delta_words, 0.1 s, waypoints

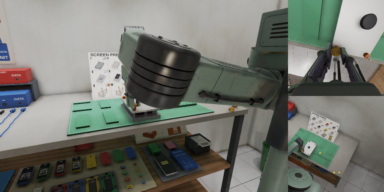R -36 200 594, 0 100 0, 82 0 57, 23. Base. Camera 284, 0 28 96, 100 -1 0

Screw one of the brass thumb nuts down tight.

R right 0 cw 10 open 8 B500500500
